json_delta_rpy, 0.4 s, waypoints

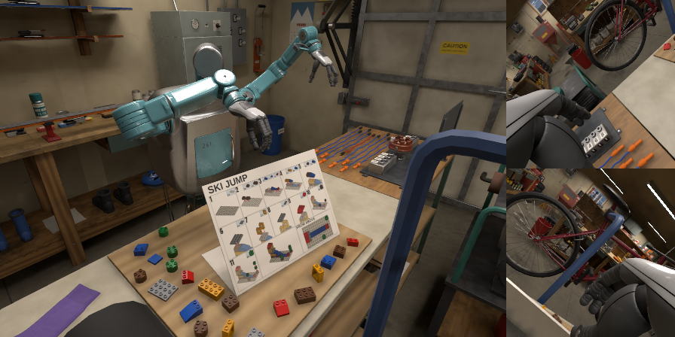R 538 -154 333, 32 -5 -94, 93 -16 33, 26, tips 15 27 124, 24 67 125, 6 67 125. L 347 478 407, 0 0 -100, -100 0 0, 96, tips 15 12 123, 21 -106 124, 4 -106 125. Base. Camera 1064 -747 657, -61 65 -45, 73 68 1

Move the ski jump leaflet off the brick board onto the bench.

{"right": {"position": {"x": -1.1, "y": 1.1, "z": -3.3}, "rotation": {"roll": -3.2, "pitch": -16.5, "yaw": 0.5}, "thumb": {"thumb_x": 0.0, "thumb_y": 0.1, "thumb_z": 0.2}, "index": {"index_x": 0.1, "index_y": 0.2, "index_z": 0.1}, "middle": {"middle_x": 0.0, "middle_y": 0.2, "middle_z": 0.1}}, "left": {"position": {"x": 0.2, "y": 0.3, "z": -0.3}, "rotation": {"roll": 0.0, "pitch": -0.2, "yaw": 0.0}}, "base": {"forward": 0.0, "left": 0.2, "turn_left": 0.0}}
